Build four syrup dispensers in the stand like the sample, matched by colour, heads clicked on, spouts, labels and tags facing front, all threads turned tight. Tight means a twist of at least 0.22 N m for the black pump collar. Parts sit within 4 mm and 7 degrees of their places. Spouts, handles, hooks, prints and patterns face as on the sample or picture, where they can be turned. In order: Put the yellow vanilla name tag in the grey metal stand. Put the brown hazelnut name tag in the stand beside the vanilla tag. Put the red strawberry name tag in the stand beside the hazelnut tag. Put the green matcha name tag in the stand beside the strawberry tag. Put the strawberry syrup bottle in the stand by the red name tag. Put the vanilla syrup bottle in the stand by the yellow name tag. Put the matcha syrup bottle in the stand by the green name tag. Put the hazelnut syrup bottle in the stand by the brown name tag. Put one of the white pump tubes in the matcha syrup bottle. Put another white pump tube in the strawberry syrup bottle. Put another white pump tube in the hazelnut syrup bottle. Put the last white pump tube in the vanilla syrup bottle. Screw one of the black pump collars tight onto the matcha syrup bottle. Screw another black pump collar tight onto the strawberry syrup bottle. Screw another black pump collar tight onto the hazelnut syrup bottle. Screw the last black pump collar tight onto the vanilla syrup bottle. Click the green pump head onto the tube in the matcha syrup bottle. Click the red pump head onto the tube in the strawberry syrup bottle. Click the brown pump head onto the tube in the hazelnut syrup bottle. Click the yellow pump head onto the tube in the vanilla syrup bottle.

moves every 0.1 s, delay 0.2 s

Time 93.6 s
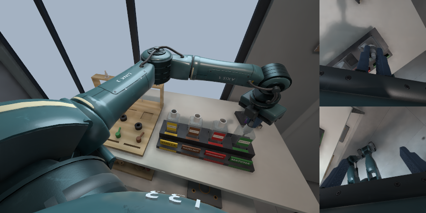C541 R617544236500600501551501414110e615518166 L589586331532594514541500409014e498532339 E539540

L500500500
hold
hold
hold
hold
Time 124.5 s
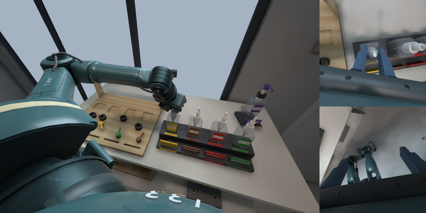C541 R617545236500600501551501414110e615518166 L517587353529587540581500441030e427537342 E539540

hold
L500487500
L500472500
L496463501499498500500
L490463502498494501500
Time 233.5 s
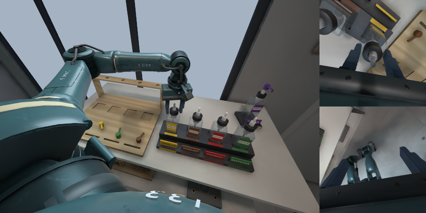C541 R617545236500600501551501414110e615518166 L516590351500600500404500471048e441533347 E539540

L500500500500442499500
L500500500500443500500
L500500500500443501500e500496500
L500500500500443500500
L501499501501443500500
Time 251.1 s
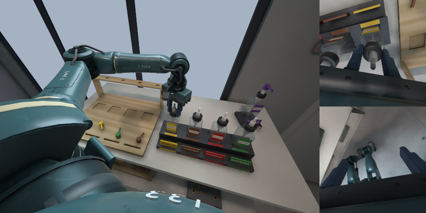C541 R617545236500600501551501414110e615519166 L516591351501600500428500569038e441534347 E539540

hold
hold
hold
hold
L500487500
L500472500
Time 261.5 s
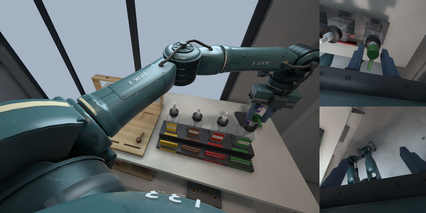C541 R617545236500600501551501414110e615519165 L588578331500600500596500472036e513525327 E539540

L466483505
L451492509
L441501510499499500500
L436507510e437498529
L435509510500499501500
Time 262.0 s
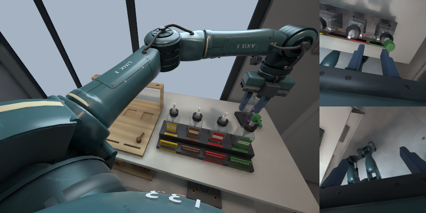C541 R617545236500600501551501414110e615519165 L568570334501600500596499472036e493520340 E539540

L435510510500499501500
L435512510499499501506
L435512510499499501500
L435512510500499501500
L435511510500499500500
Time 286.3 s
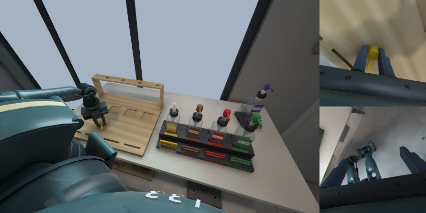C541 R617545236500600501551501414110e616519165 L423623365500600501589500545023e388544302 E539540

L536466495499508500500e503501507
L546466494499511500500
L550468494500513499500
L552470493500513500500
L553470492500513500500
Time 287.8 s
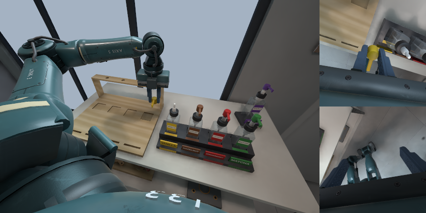C541 R617545236500600501551501414110e616519166 L504573353500600500598500478023e427525341 E539540

L532498496
L517509497500502500500
L506509499
hold
hold
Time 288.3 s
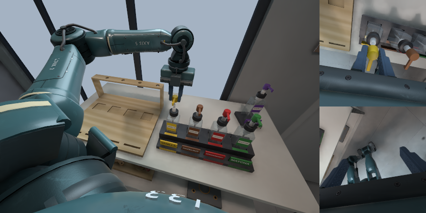C541 R617545236500600501551501414110e616519166 L517574351500600500596500472023e441521346 E539540

hold
hold
L499505501500499500500
L499510501
L499512500500499500500
L500511500
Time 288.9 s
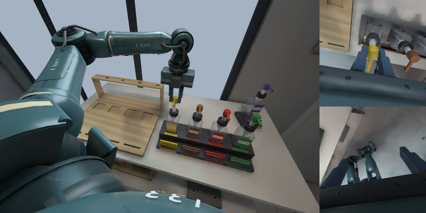C541 R617545236500600501551501414110e616519166 L516576352500600500596500473023e441522346 E539540

L500511500
L500514500
L500517501
L499520501499500500500
L499520501
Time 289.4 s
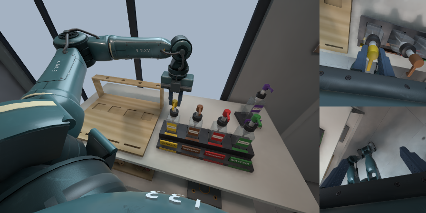C541 R617545236500600501551501414110e616519166 L517579352501600501596499473023e441524347 E539540

hold
hold
L499506500
L499498500
L500496501
L500496500
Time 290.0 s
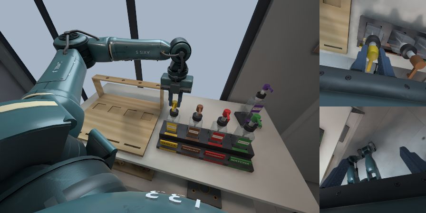C541 R617545236500600501551501414110e616519166 L516580352501600500596499473023e440524346 E539540

hold
hold
hold
L500502500
L500503500500500500513
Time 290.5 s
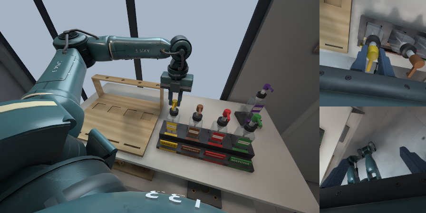C541 R617545236500600501551501414110e616519166 L516579352501600500596499473023e441524346 E539540

L500502500
L500501500
hold
hold
hold
L500489500
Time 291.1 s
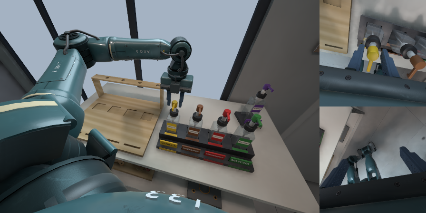C541 R617545236500600501551501414110e616519166 L516580352501600500596499473036e441524346 E539540

L500476499
L499466494e500485497
L497462488500500500540e499483496
L493466474500500500540e495486495
L489474463500500500540e493490495
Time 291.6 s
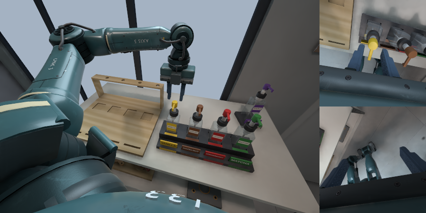C541 R617545236500600501551501414110e616519166 L516566349501600500596499473039e440519345 E539540

L490483467500500501532e493492496
L493489477
L497496488
L499499497
hold
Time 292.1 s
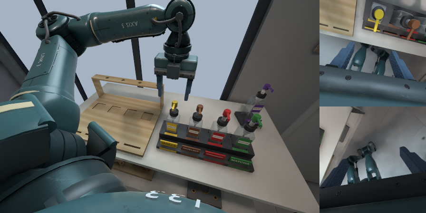C541 R617545236500600501551501414110e616519166 L511557335500600500596500473080e438515343 E539540

hold
hold
hold
hold
hold
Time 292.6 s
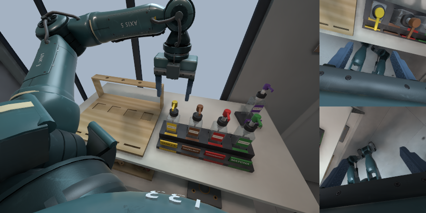C541 R617545236500600501551501414110e616519166 L511557335500600500596500473080e438515343 E539540

hold
hold
hold
hold
hold
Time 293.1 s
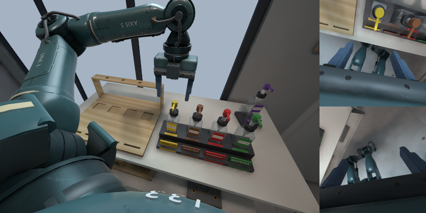C541 R617545236500600501551501414110e616519166 L511557335500600500596500473080e438515343 E539540

done
